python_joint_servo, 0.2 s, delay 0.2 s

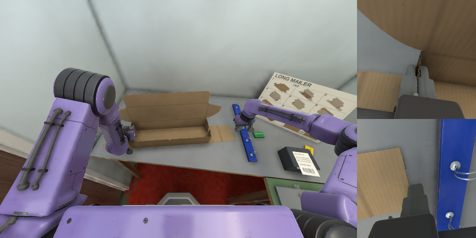R joints 100 57 53 86 -61 -73 42, 528 -375 43, 0 0 -100, 7 -100 0, 0. L joints 119 -10 -10 122 -20 67 -3, 526 287 63, 82 5 -57, 6 -100 -1, 6. Torso joints 777. Base. Head 0 53. Camera 124 -2 685, 61 0 -80, 0 -100 0
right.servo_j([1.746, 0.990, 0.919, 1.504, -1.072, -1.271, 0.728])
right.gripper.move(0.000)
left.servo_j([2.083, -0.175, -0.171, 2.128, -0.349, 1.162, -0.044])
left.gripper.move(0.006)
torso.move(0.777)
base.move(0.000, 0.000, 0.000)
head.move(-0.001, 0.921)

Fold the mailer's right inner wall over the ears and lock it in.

right.servo_j([1.687, 0.959, 0.921, 1.456, -1.098, -1.209, 0.698])
left.servo_j([2.060, -0.178, -0.171, 2.116, -0.344, 1.179, -0.052])
left.gripper.move(0.000)
